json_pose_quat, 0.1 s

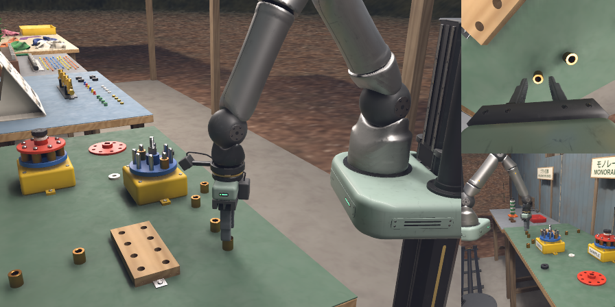R 418 193 49, 0 0 -100, -15 -99 -1, 44. Base. Camera 434 1013 527, -3 -94 -35, -100 3 0
{"arm": {"position": [0.418, 0.193, 0.049], "rotation": [0.003, -0.997, 0.076, -0.002], "gripper": 0.044}, "base": [0.000, 0.000, 0.000]}

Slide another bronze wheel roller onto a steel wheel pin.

{"arm": {"position": [0.418, 0.192, 0.036]}}
